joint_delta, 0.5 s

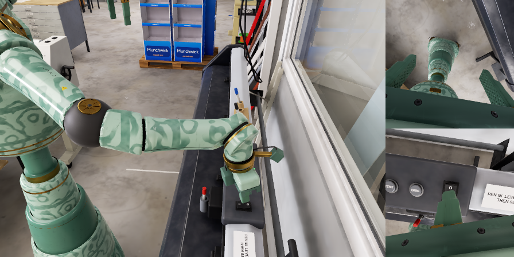R joints 30 71 -31 55 99 -82 24, 387 -692 185, 17 -9 -98, -41 -91 1, 0. L joints 119 7 -96 81 -99 113 -144, 412 -14 497, 0 0 -100, 0 -100 0, 110. Torso joints 566. Camera 2 -979 721, 50 65 -57, 79 -61 0

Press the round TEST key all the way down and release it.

R615414463530428413635501 L501500500501500500501500
